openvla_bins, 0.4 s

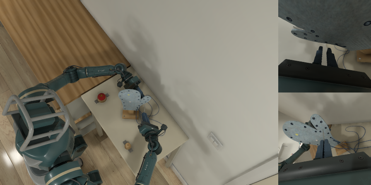R 28 124 1637, -24 -73 64, 71 32 63, 2. L 17 30 1724, 60 80 -3, -45 36 82, 15. Base. Camera 1754, 3 -42 -91

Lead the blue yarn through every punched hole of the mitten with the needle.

118 136 153 123 122 129 0 128 132 126 128 128 128 34 128 128 128
